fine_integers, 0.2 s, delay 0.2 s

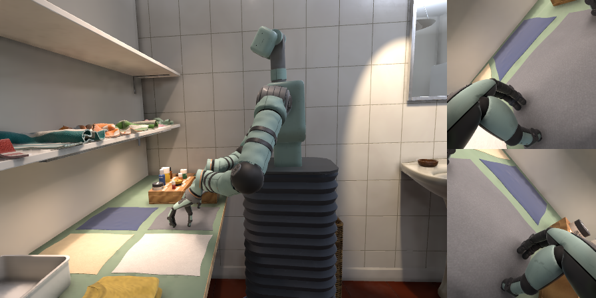R 399 34 14, 2 0 -100, 100 9 2, 45, tips 12 11 105, 18 68 105, 3 68 105. L 381 232 13, 1 0 -100, -100 -8 -1, 44, tips 13 -11 105, 18 -68 105, 4 -67 105. Base. Camera 14 1196 438, 19 -97 -14, -98 -19 -4
39908,3430,1353,21122,23052,151,4488,1249,1064,10466,1769,6825,10541,337,6801,10521,38062,23205,1315,-23019,21210,-97,4365,1265,-1116,10471,1761,-6751,10546,369,-6732,10528,0,0,0

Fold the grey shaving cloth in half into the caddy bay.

39918,3449,1054,21121,23051,152,4408,1332,1147,10463,1772,6815,10459,309,6795,10515,38074,23219,1021,-23013,21200,-102,4474,1265,-1015,10421,1843,-6767,10546,369,-6826,10525,0,0,0
